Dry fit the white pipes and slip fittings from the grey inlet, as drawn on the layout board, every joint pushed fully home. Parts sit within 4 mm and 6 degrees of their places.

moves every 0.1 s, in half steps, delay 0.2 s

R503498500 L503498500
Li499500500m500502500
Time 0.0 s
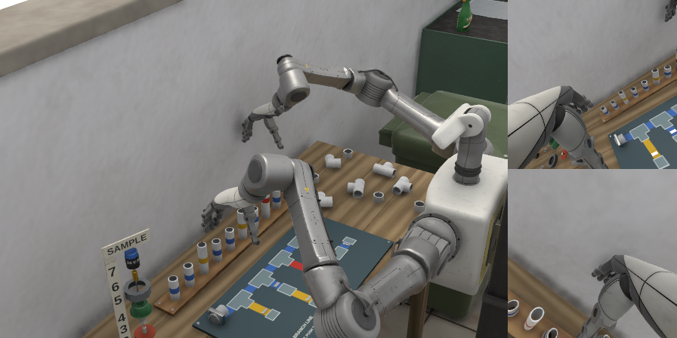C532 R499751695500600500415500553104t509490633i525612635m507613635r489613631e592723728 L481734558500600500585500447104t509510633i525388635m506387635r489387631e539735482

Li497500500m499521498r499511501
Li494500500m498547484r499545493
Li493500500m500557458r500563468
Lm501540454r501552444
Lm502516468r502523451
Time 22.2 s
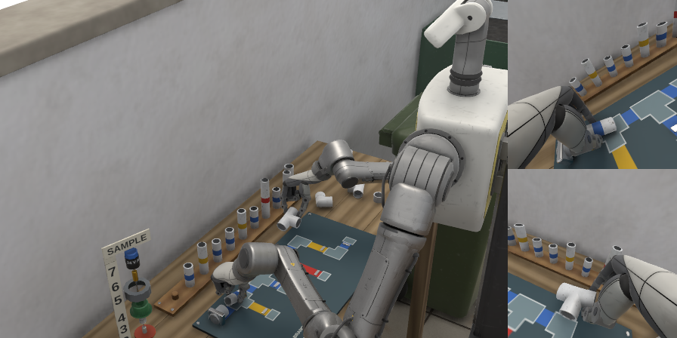C532 R518791652481594472417500556018t514525634i516569635m507548568r489546560e637761665 L476802575505599508582500443011t515469634i516432635m507452567r489453560e540756481

R455506400t500515497e440518435 L499500496513500491500t499486496
R454506402t500515497e442516433 Lt499486496
R454508402t500515496e437506454 Lt499486496
R456508401t500515496e429492487 Lt499486496
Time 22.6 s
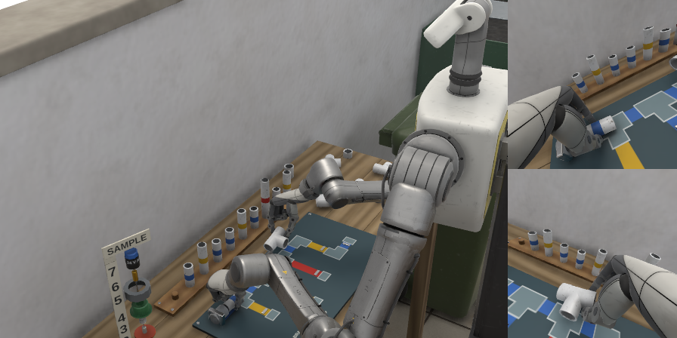C532 R508792630481594472417500556018t514525634i516569635m507548568r489546560e624766651 L475804573512598517582500443011t515469634i516432635m507452567r489453560e540754478

R458506407498502501500t499515496e422482512 Lt499486496
R462506416t499514497e426482504 Lt499486496
R467504427t499514497e440490479 Lt499486496
R475502442t499515497e458496466 Lt499486496
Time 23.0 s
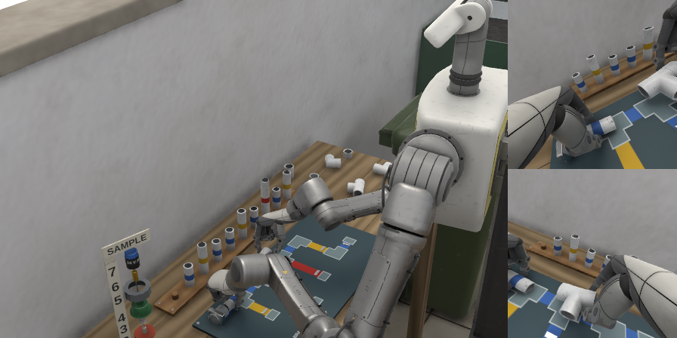C532 R498794610480594472418500557018t514525634i516569635m507548568r489546560e610765646 L475804573512598517582500443011t515469634i516432635m507452567r489453560e540754478

R488500467t499515497 Lt499486496
Rt499515497 Lt499486496
Rt499515497 Lt499486496
Rt499515497 Lt499486496
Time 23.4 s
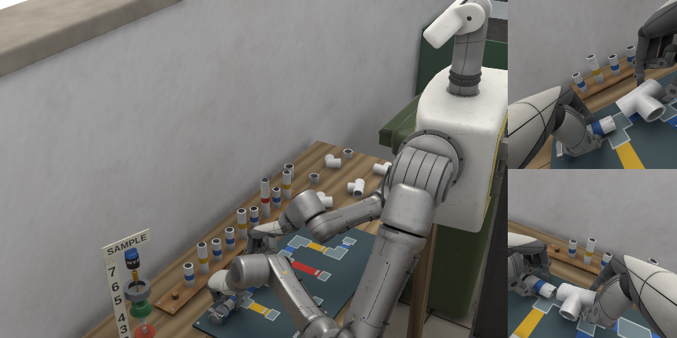C532 R493795599480594472418500557018t514525634i516569635m507548568r489546560e601764641 L475804573512598517582500443011t515469634i516432635m507452567r489453560e540754477

Rt499515497 Lt499486496
Rt499515496 Lt499486496
Rt499515496 Lt498486496
Rt499515496 Lt498486496
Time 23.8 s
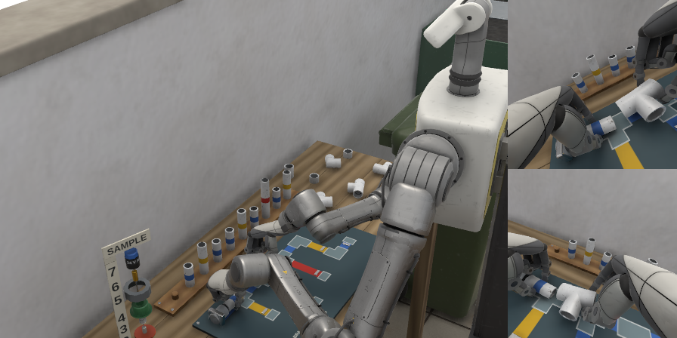C532 R493795599480594471418500557018t514525634i516569635m507548568r489546560e601764641 L475804573512598517582500443011t515469634i516432635m507452567r489453560e540754477

R504498502t499515497 L504498502t498486496
R505498504t499515497 L505498504t498486496
Rt499515497 Lt498486496
Rt499515497 Lt498486496
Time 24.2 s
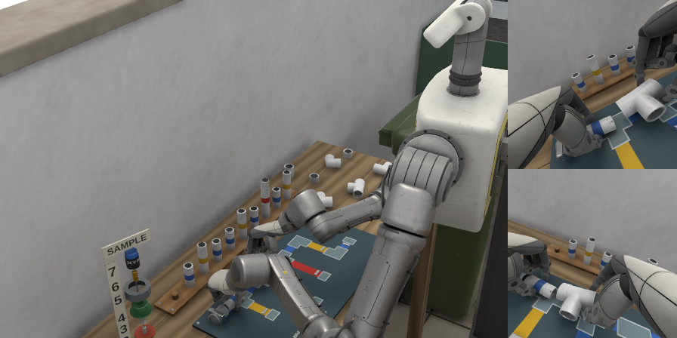C532 R493795599480594471418500557018t514525634i516569635m507548568r489546560e601764641 L475804573512598517582500443011t515469634i516432635m507452567r489453560e540754478

Rt499515497 Lt498486496
Rt499515496 Lt498486496
R499508498t499515496 L500498500t498486496
R495522496t499515496 L496498498500496500500t498486496
R493532493t499515497 L494498495t498486496
R491536491t498515497 L494498492t498486496
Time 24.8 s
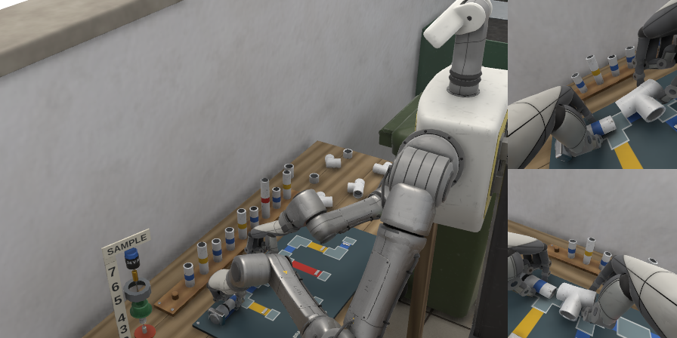C532 R493796599480594471418500557018t514525634i516569635m507548568r489546560e601764641 L475804574512598517582500443011t515469634i516432635m507452567r489453560e540754478

R491528487t498515497 L495498489503498500500t498486496
R489514481t498515497 L493498487506498498500t498486496
R490504483t498515496 L492496486508500494500t498486496
Rt498515496 L493496487510500493500t498486496
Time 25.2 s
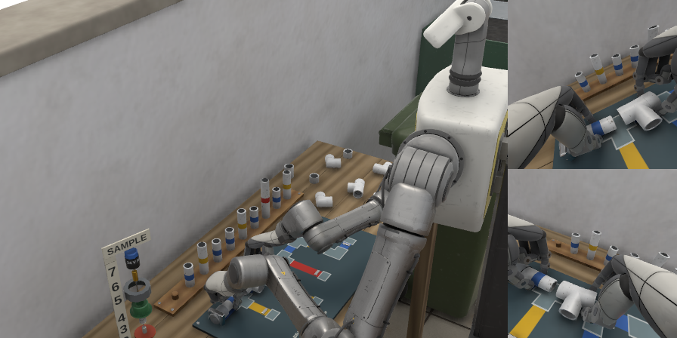C532 R490803597480594471418500557018t514525634i516569635m507548568r489546560e600764638 L473804572512598518583500445012t515470634i516432635m507452567r489453560e540754477

Rt498515496 L493498487511500495500t498486496
Rt498515497 L495498489511500495500t497486496
Rt498515497 L496496491508500494500t497486496
R503498500t498515497 Lt497486496
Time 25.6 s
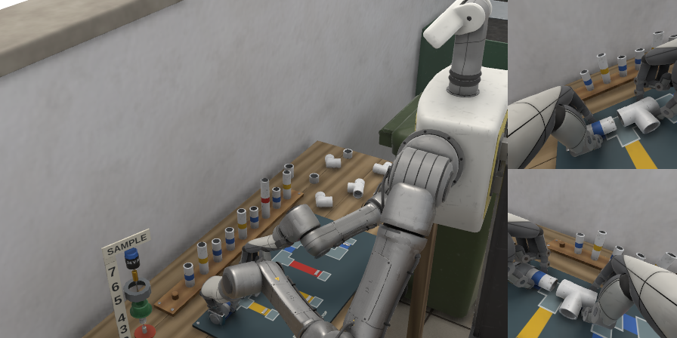C532 R489804595480594471418500557018t514525634i516569635m507548568r489546560e598764636 L472804569516595525584500445012t515469634i516432635m507452567r489453560e540751473

Rt498515496 Lt497486496
Rt498515496 Lt497486496
Rt498515496 Lt497486496
Rt498515497 Lt497486496
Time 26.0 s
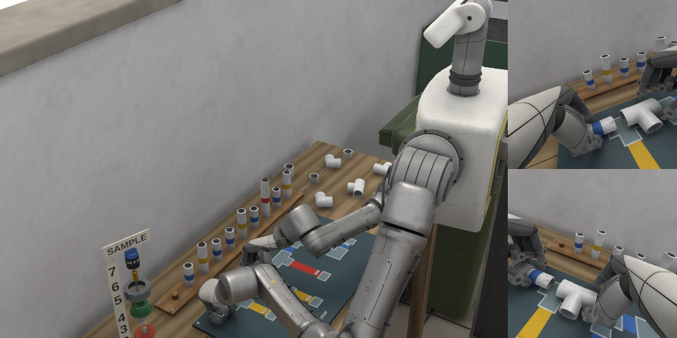C532 R489804595480594471418500557018t514525634i516569635m507548568r489546560e598764636 L471804568519594529584500445012t515470634i516432635m507452567r489453560e539750472

Rt498515497 Lt497486496
R498498494t498515497 Lt498493498i501507498
R491498484502498499500t498515497e481494494 Lt500501500i500501500
R488498479t498515496e476492490 Li500499500
R488500479t498515496e481494487
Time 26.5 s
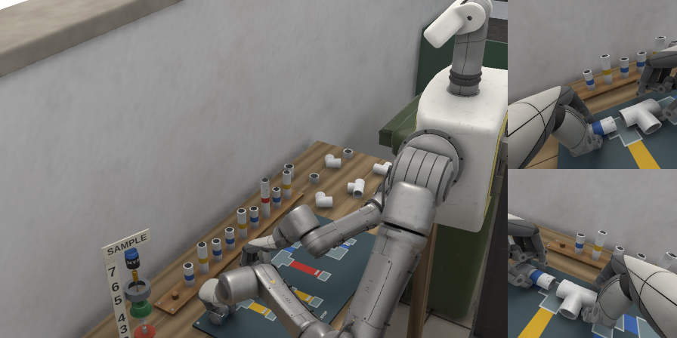C532 R488804594480594471418500557018t514525634i516569635m507548568r489546560e598764636 L471804568519594528584500445012t515470634i516432635m507452567r489453560e539750472

R490498480t498515496e484494485 Lt500501500i500499500
R494498485t498515497 Li500499500
R493498487500500503500t498515497 Lt499505500i500495500m500500501
R493498487t498515497 Lt499506500i500492500m500500502r500502505
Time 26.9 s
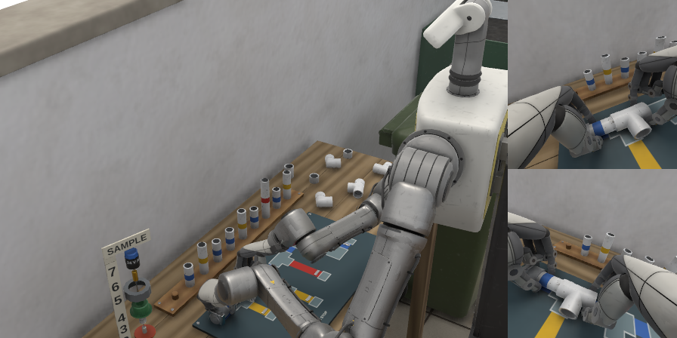C532 R485804589481594472417500556018t514525634i516569635m507548568r489546560e593762632 L471804568519594528584500445015t515472634i516430636m507452567r489453560e539750472

R493498487497500502500t498515497 Lt499504500m500502508
R495498489t497515496 Lm500502508r500501506
R498500494t497515496 Lm499501508r500501506
R500498497t497515496 Lm499499505
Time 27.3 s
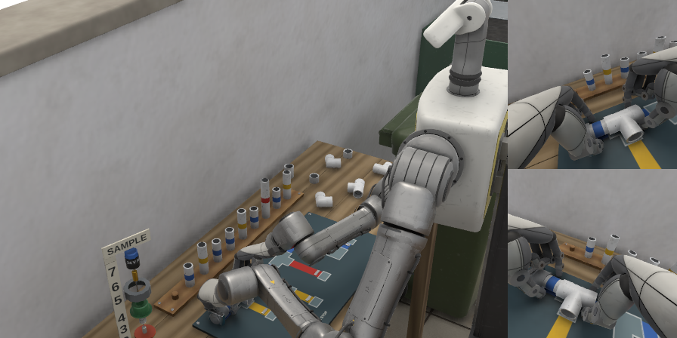C532 R483804586480593471417500556018t514525634i516569635m507548568r489546560e592762631 L471804568519594528584500445023t514477634i516423636m507453573r489455565e539750472

Rt497515497 Lm500500502r500501503
Rt497515497 Lm500500502r500501502
Rt497515497
Rt497515496
Rt497515496 Lm500499501
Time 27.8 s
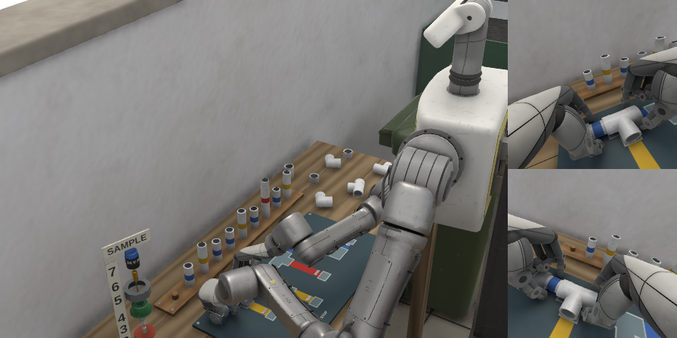C532 R483804586480593471417500556018t514525634i516569635m507548568r489546560e592762630 L471804568519594528584500445023t514477634i517422636m507454580r489457571e539750472

R502498499500500500500t498508499i501493499 L500488497t500503500i500497500
R500498497503500498500t500500501i500499500e484492509 L496472491t499505500i500494500
Rt500499500i500501500e481492511 L492454486
R502498499 L487442485498500501500
Rt500500499 L489450491497500502500
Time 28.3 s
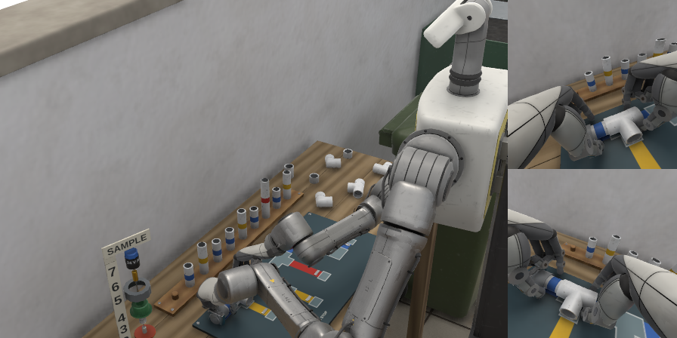C532 R483804586480594471417500556019t514524634i516570636m507548568r489546560e591761631 L470801567519594528584500445028t514480634i517419636m507453580r489457571e538749470

Rt500499500i500501500 L495474496
Rt499495500i500505500m500500501r500500501 L503492500
Rt499492500i500512499m500498504r500498505
R503488500t498490500i500514500m500500506r500497507e490494507
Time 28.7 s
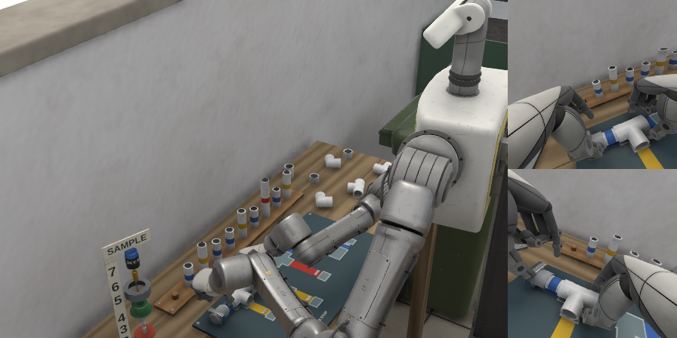C532 R483804586481594472417500556022t514522634i516572636m507548568r489546560e590761632 L468792565518595527584500445032t513482634i516416636m507453581r489457571e535745467

R503468500m500500507r500497507e485490516
R507452507502502499500t499497500m500500507r500499506e489492515
R513448518502504499500t500501500m500499506e498498514
R530458538500510500500e518506519 L497480510495500504500
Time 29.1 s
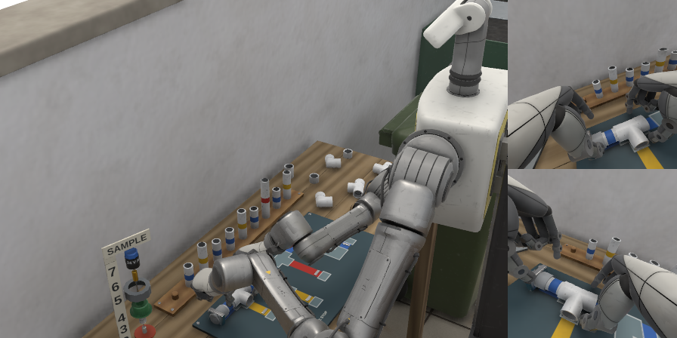C532 R483801586481594472417500556038t512513634i516586635m507548574r489543567e589760633 L468792565518595527584500445032t513482634i516416636m507453581r489457571e535745467

R550478563500518500500t500502500r500500501e544516527 L484446526485502511500
R563492583500522500500e561518533 L474432546477502516500
R567498592500524500500e566518534 L467442563473502517500
R570500593502526499500e568516532 L459460576473502517500
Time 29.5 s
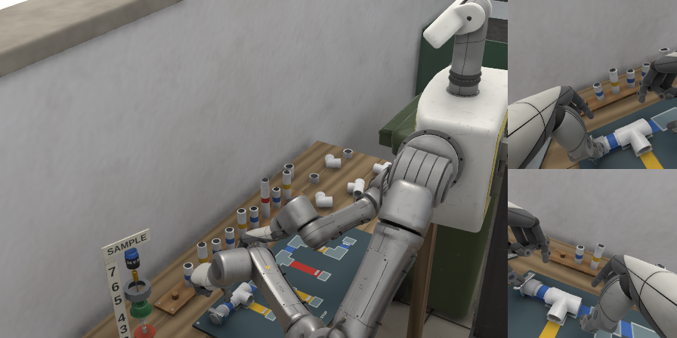C532 R489793593479594474422500562037t513514634i516587636m507547580r489543571e593762638 L466788567515596523583500445032t513482634i516416636m507453581r489457571e531744470

R570502593502526499500e568512530 L451480582472500520500
R568502591502526499500e568508530 L450498581472502520500
R568500591502526499500e572510515 L455510577474502519500
R571500592502526499500 L462520567477502516500
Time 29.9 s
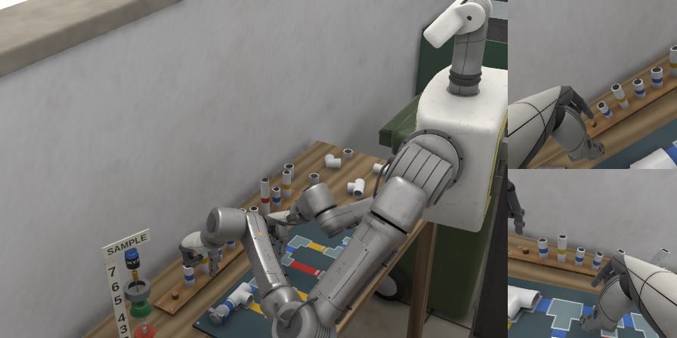C532 R503793613475594478434500575036t513514634i516587636m507547580r489543571e609765645 L456779581502600503583500444032t513482634i516416636m507453581r489457571e517743488

R571500592502526499500 L471524555483502515500
R571502592502526499500 L483520537488500511500
R570502590502526499500e565494525 L493510515
R570500590502526499500e562490527
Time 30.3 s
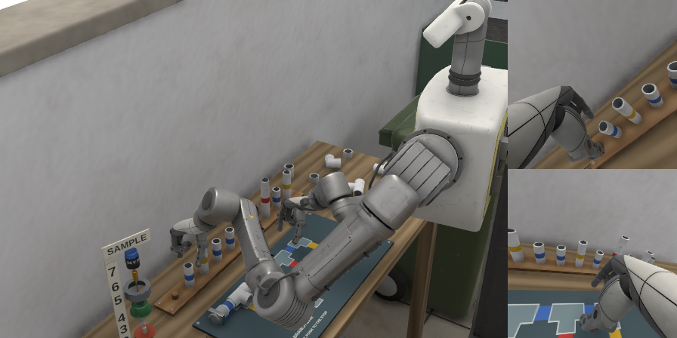C532 R517793633471594483450500587036t513514634i516587636m507547580r489543571e625767649 L446783595490598486582500443032t513482634i516416636m507453581r489457571e509742508

R569500588502526499500e561490523
R567500590502526499500e558488519
R567500590502526499500e556486519 L502500499
R567500590502524499500e554486517
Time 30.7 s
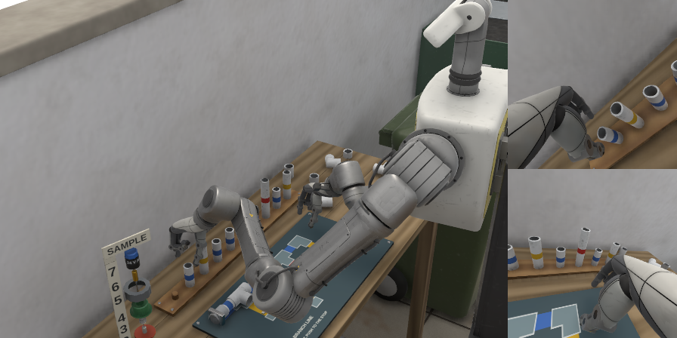C532 R532793653469595489467500594036t513514634i516587636m507547580r489543571e640765654 L445784597488598483582500443032t513482634i516416636m507453581r489457571e508742511

R567500590502526499500e551484515
R567500590502526499500e548482515
R569500588502526499500e545482514
R569500588502526499500e542482514
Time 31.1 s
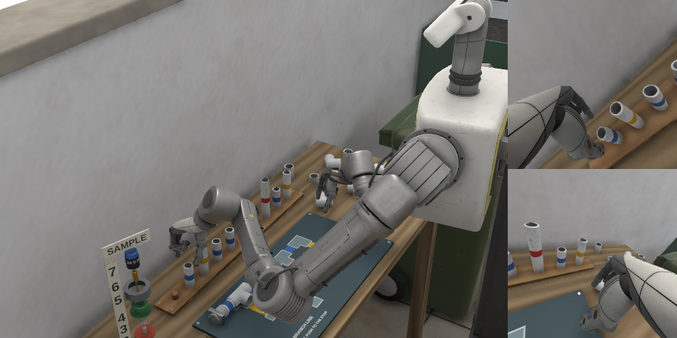C532 R546793673468595495485500599036t513514634i516587636m507547580r489543571e652762657 L445785597488598483582500443032t513482634i516416636m507453581r489457571e509742511

R566498588502526499500e539482514
R564498585502524499500e534482513
R561500582502524499500e528484512
R554500572502522499500e523486511 L502498499
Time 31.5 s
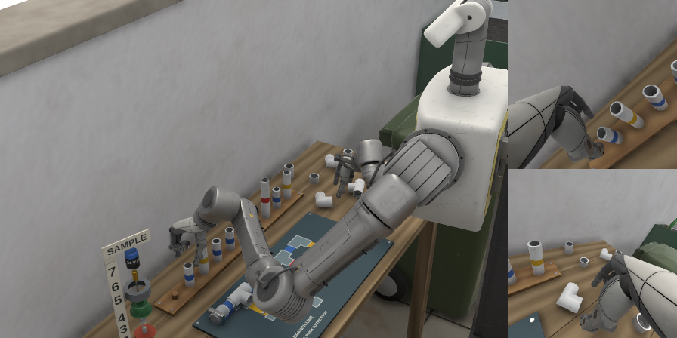C532 R560793693468595501504500600036t513514634i516587636m507547580r489543571e663757660 L445785597488598483582500443032t513482634i516416636m507453581r489457571e509742511

R546498560502518499500
R531498539502512499500
R515498517
hold
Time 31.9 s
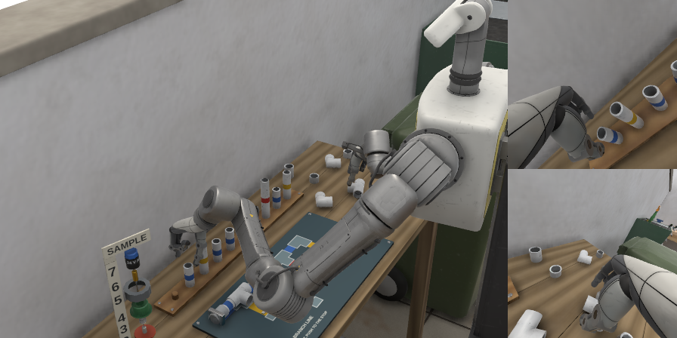C532 R572793709469595506520500598036t513514634i516587636m507547580r489543571e669754662 L445785597488598483582500443032t513482634i516416636m507453581r489457571e509742511

R500498497500500500500
hold
hold
hold
hold
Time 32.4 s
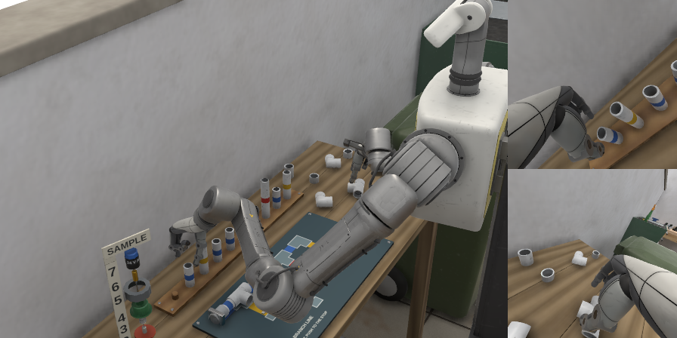C532 R574794712470595507522500598036t513514634i516587636m507547580r489543571e669753663 L445785597488598483582500443032t513482634i516416636m507453581r489457571e509742511

R499498496 L500498497
L499500496
hold
L502498496
hold
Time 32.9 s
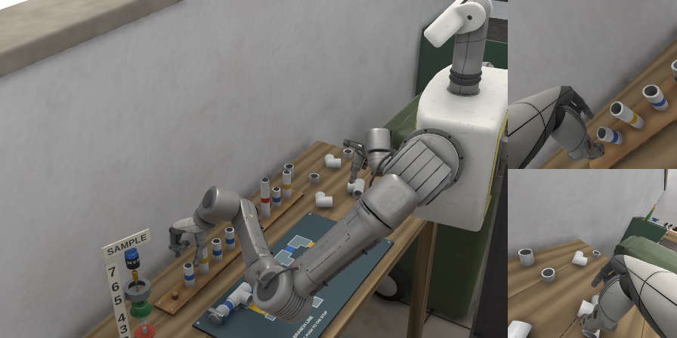C532 R573793711470595507522500598036t513514634i516587636m507547580r489543571e669754662 L445785597488598483582500443032t513482634i516416636m507453581r489457571e509742510

hold
R502512496t500501500i500497500 L500514497t501495500i500504500
R502528496t500503500i500495500 L500530497t501493500i500505500
R502542499i500495500 L500542497i500505500
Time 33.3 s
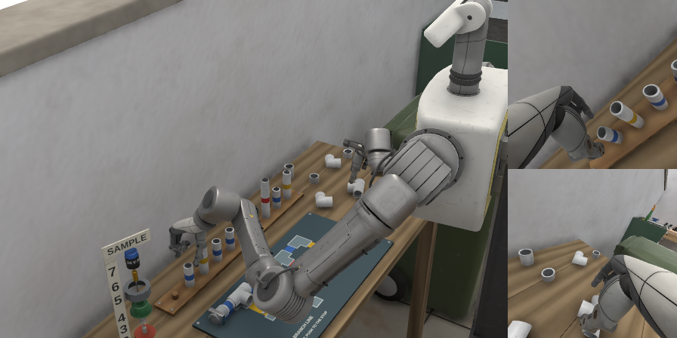C532 R573795711470595507522500598036t513514634i516586636m507547580r489543571e669754662 L445786597488598483582500443030t513481634i516417636m507453581r489457571e509743510

R502546499t500503500i500495500e495504494 L502546499t501496500i500506500e506508505
R502540499t500502500i500494500e495504496 L503542498t501496500i500505500
R502530499t500503500i500494500e495504496 L502530499i500506500
R502516499t500503500i500494500 L502516499t501496500i500506500
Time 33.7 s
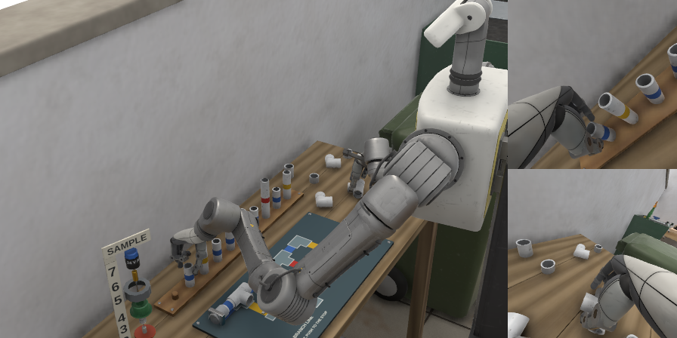C532 R573803711470595507522500598030t513517634i516580636m507547580r489543571e669755660 L445794597488598483582500443021t514475634i517423636m507453581r489457571e511744511

Rt501504500i500494500 Lt501496500i500506500
R502498496t501504500i500494500 L502500496t500499500i500506500
Rt501504500i500494500 Lt500501500i500506500
Rt500504501i500494500 Lt500497499i500504499
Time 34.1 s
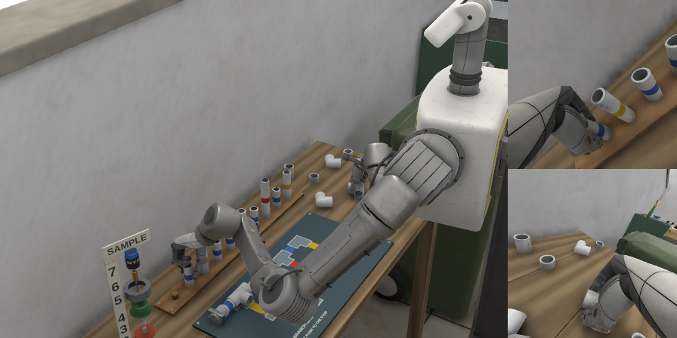C532 R574806711470595507522500598022t514521634i516573636m507547580r489543571e669755660 L445797597488598483582500443014t515471634i517430636m507453580r489457571e511745511

Rt500501500i500498499 Lt501490498i501508497m500500498r500500498
Rt500506499i501493498m500500499 Lt502484496i502511496m500500496r500500497
R502496499t501512497i502488496m500500497r500500497 L502496499t502484496i502512496r500500497
R502478499t501515497i502486496m500500496 L502480499t501484496i501513496m500500497r500500497
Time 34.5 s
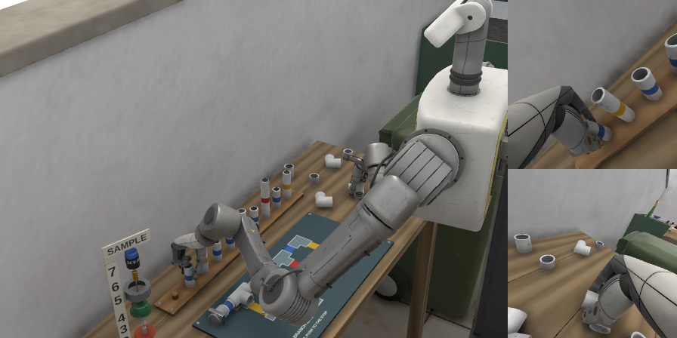C532 R574806711470595507522500598019t514523634i516569635m507547580r489543571e669755659 L445798597488598483582500443012t515470634i517432635m507453578r489457570e512745511

R503456500t501514497r500500497 L503460498t501485496i501514496m500500497r500500497
R507444507500496500500t501515497i502485496m500500497r500500497 L516444495502500499500t501485496m500500497r500500497
R515442517500492500500t501515497m500500497r500500497e519474533 L534438493505500496500t501486496m500500497r500499497
R527454537500482500500t501515497m500500497r500500497e541454547 L556444489508500494500t501486496m500500497r500499497
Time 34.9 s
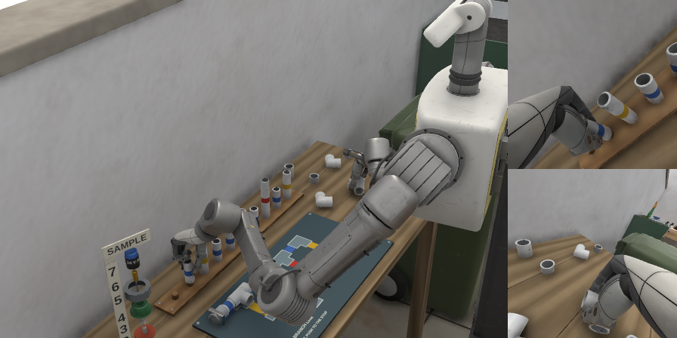C532 R574800712470595507522500598018t514524634i516568635m507547576r489543568e669755660 L446792597488598484582500443011t515469634i516432635m507452575r489457566e511744511

R541466557500472500500t501515497m500500497r500501497e559436551 L573454489510500493500t501486496m500500497r500499497
R551476567500466500500t501516497m500500497r500501497e569420551 L587470494511500492500t501486496m500500497r500499497
R553480573500464500500t501516497m500500497e567410552 L594488501512500489500t501486496m500500497
R553482573501462502500t501516497m500500497r500501498e559404551 L595506513512500489500t500486496m500499497r500499499
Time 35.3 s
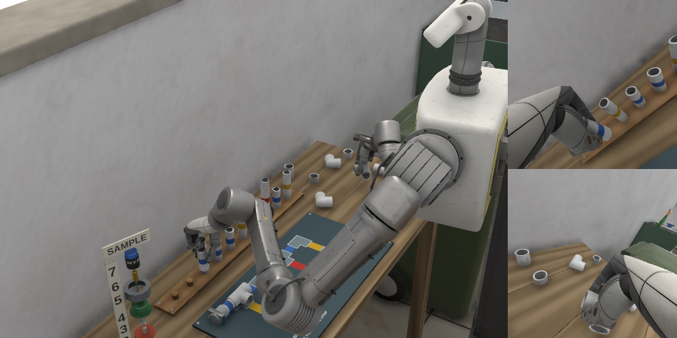C532 R580792721469595502506500600018t514524634i516568636m507547572r489544563e678745668 L458781595492599490582501443011t515469634i516432636m507452571r489455562e513745504

R548482566501462502500t501515497m500501497 L592520525513500488500t500486496r500498499
R534484547500462500500t501515497r500501499 L591530533515500489500t500486496
R517488520500464500500t501515497m500501499r500502499 L590536539515500489500t500486496
R496490488501464502500t501515497 L585538540515500489500t500486496
